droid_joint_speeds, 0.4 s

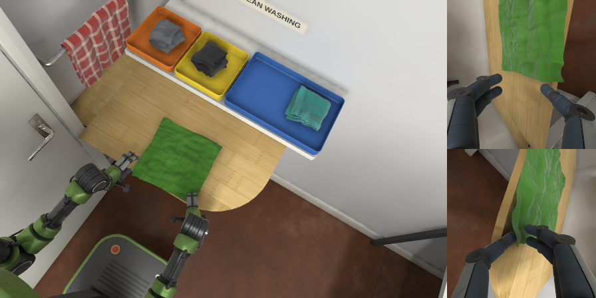R joints -4 -12 116 6 -93 -30, 487 -124 27, 65 45 -62, 50 36 79, 12, tips 0 -15 145, 12 14 146, -12 14 146. L joints -14 -17 130 -2 -99 8, 468 143 89, 80 -8 -59, -59 5 -81, 63, tips 0 41 146, 12 -40 147, -12 -40 147. Torso joints 608. Base. Camera 246 -245 1284, 37 9 -93, 50 -86 11

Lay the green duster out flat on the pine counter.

[-0.01, 0.02, 0.01, 0.00, -0.03, 0.01, 0.79, 0.000, -0.016, 0.000, 0.000, 0.016, 0.000, 0.000, 0.015, 0.000, 0.00, 0.00, 0.00, 0.00, 0.00, 0.00, 0.50, 0.000, 0.000, 0.000, 0.000, 0.000, 0.000, 0.000, 0.000, 0.000, 0.000, 0.000, 0.000, 0.000]
